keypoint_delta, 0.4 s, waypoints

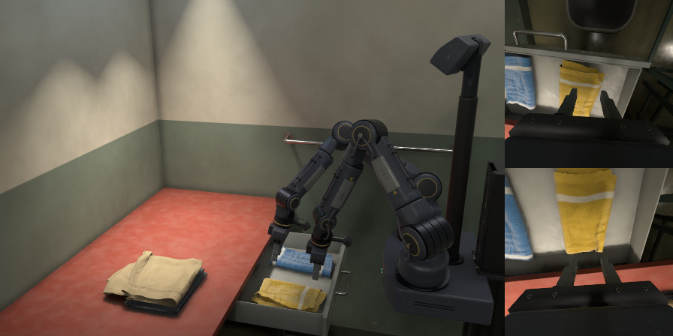R 73 877 1617, -19 98 0, -28 -5 -96, 44. L 209 887 1509, -7 98 16, -28 14 -95, 44. Base. Camera 1768, -1 32 95, 100 2 0

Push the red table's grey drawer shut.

R528470545 L549509502499498489499504489 B500500500
